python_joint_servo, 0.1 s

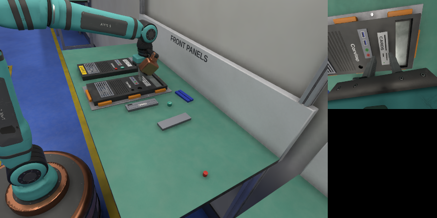R joints 0 0 105 0 75 91, 654 -3 62, 0 0 -100, 100 -2 0, 35. Camera 183 -726 525, 52 60 -61, 80 -60 8
arm.servo_j([0.006, 0.004, 1.826, 0.003, 1.306, 1.581])
arm.gripper.move(0.035)

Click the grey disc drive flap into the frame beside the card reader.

arm.servo_j([0.061, -0.039, 1.863, 0.004, 1.314, 1.182])
arm.gripper.move(0.060)
